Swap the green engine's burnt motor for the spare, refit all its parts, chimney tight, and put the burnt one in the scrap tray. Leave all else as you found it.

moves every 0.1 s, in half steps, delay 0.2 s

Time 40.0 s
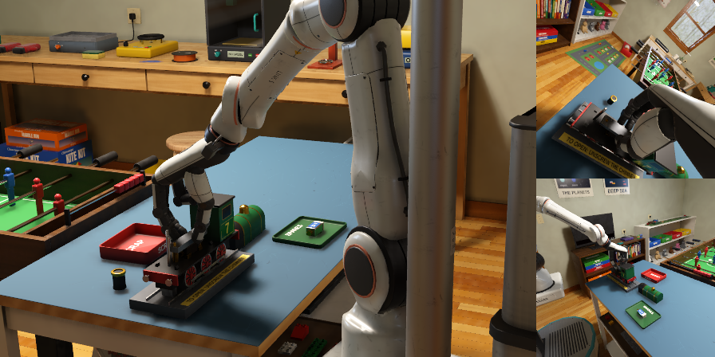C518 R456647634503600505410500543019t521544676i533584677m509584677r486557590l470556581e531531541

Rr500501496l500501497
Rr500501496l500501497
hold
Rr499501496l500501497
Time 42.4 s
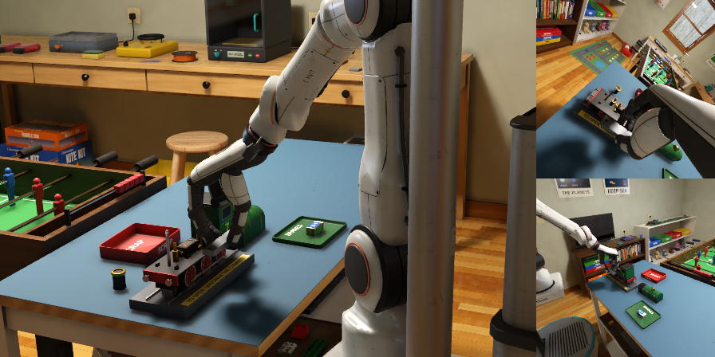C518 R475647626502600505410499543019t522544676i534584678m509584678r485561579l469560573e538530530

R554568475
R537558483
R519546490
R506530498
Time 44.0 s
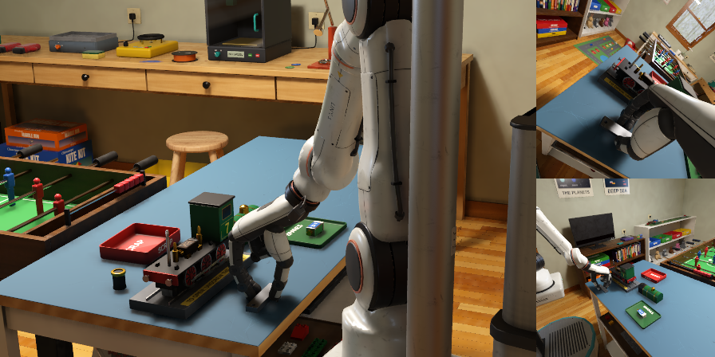C518 R492670619502600505410500543023t521541677i534585678m509586678r485561579l469560573e537530537

R500478500t500489500i500516500m500514500r501496505l500498504
R496456500t500492500i500511500r500498508l501497507
R490438503t500498500i500504500r500499506l501499504
R473424512502500500500
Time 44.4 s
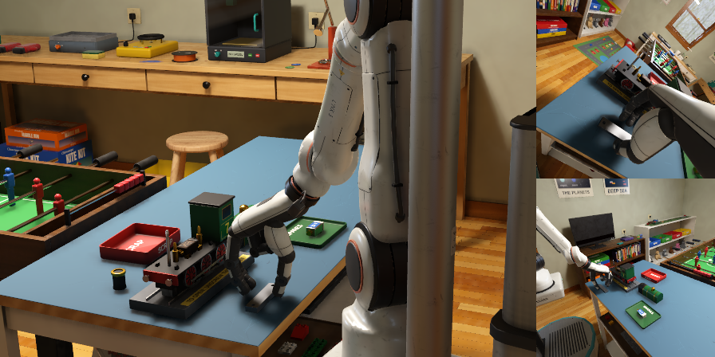C518 R492667619502600505410500543046t521532677i534600678m509599678r486558584l469558576e538530535

R453420520502500498500r500500503l501500502
R436426525504500498500r500500503
R426438528504500498500r500500503l500500502
R418446533506500498500r500500503l500500502
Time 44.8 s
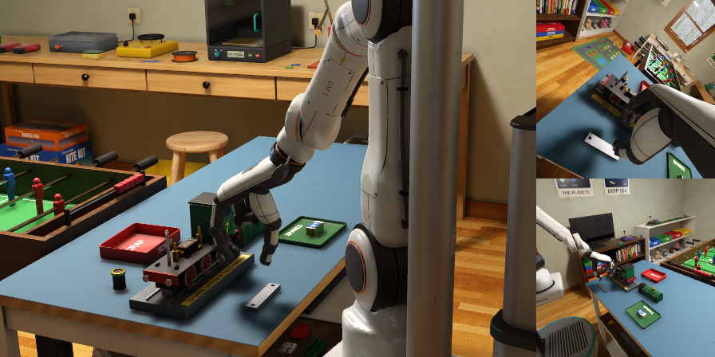C518 R482649623504600507410500543048t522532677i534601678m509601678r486557591l470556581e539529526

R417456535506500500500l500500502
R418470533506500500500l501500502
R426484528506500500500l501499501
R449500518l501499501
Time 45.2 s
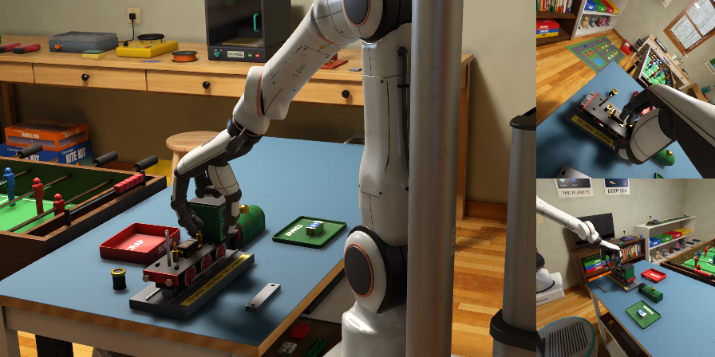C518 R466640630506599510410501543048t522532677i534601678m509601678r486557593l469556583e537530529

R475510510
R492510505
hold
R502500498
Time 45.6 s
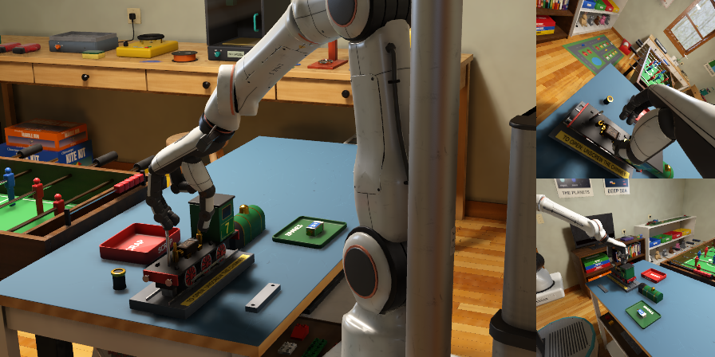C518 R457641634507599512410501543048t522532677i534601678m509601678r486557594l470555584e533530536

hold
Rt500503500i500497500m500496500
R500508500t500505500i500495500m500494500
R500520498i500495500m500494500
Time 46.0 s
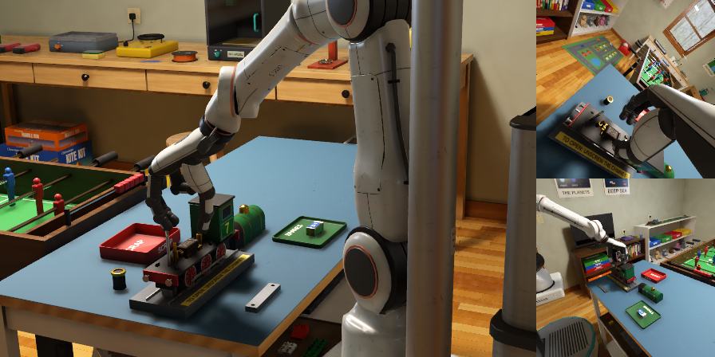C518 R457641634506599512410500543048t522532677i534601678m509601678r486557594l470555584e533530536

R500534498t500504500i500495500m500494500
R500540498t500504500i500495500m500494500
R502532498t500504500i500495500m500494500
R502520498t500504500i500495500m500494500
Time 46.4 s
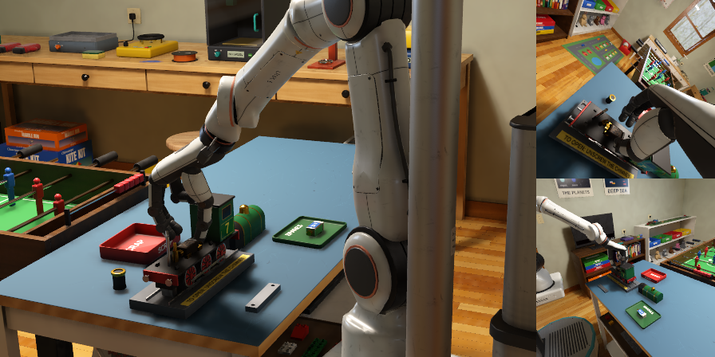C518 R456646634506599512410500543035t522538677i534595678m509593678r486557594l470555584e532531538

Rt499504500i500495500m500494500
R500500500t499504500i500495500m500494500
Rt500505500i500495500m500499499
Rt500500499i500495500
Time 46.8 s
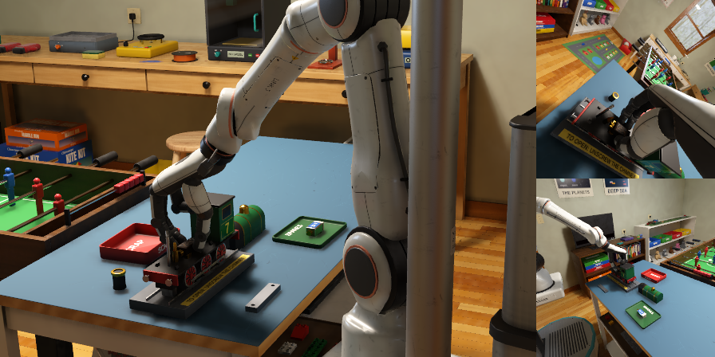C518 R456651633506599512410500543023t521542677i534588678m509586679r486557594l470555584e530531540

Rt500504499i500498500m499496499
Rt501511497i499496498m499492498r500500497l500501498
Rt501518495i499493497m499490496r500500496l501500496
Rm500491496r500500496l501501496
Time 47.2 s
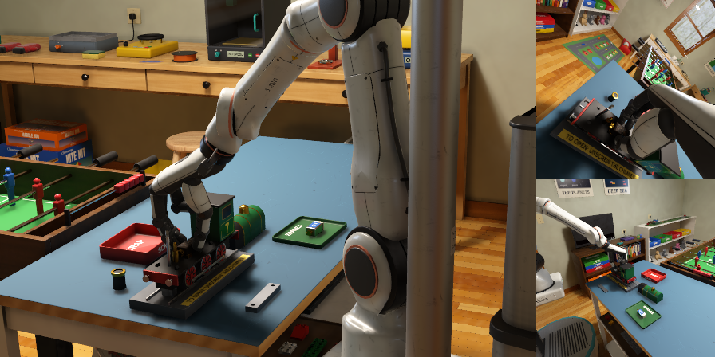C518 R456650633506599512410500543021t521543677i534585679m509585678r486557594l470555584e530531540

Ri499493498r500500496l501501496
Rt501517496r500500496l501501496
R502496500t501518495m499490496r500501496l500501497
R502488500i498492497r500501496l500501497
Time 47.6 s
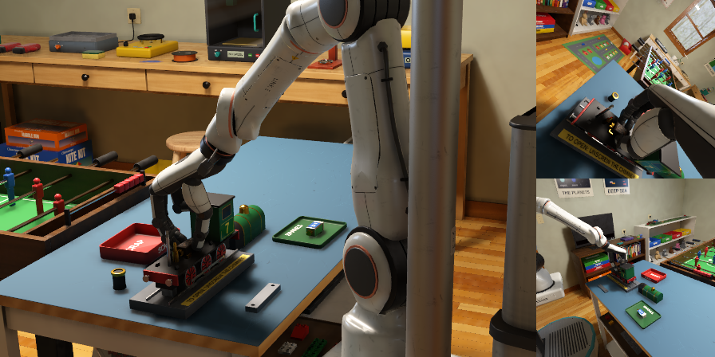C518 R456650633506599512410500543019t522544676i534585678m509584678r486557588l470557579e530531540

R502476500r500501496l500501497
R500456500t501519495r500501496l500501497
R498436504l500501497
R491420517r499502498
